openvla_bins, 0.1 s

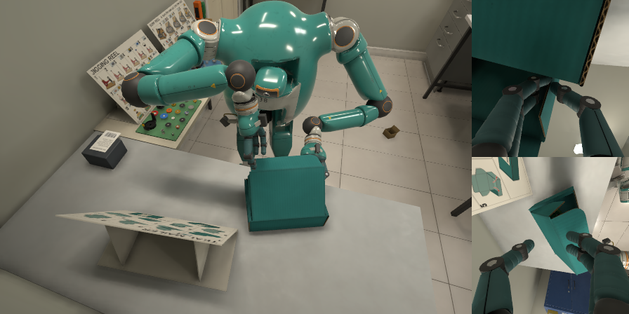R 59 0 701, 21 81 55, 32 -59 74, 50, tips 0 -34 146, 12 33 147, -12 33 147. L 263 90 817, -11 89 -45, 99 15 6, 0, tips 0 7 145, 12 -7 147, -12 -7 146. Base. Camera 1580, -4 -64 -77

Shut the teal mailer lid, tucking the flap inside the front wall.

146 129 132 140 115 116 101 128 128 128 128 128 128 128 128 128 128 128 128 128 128 128 1 128 128 128 128 128 128 128 128 128 128 128 128
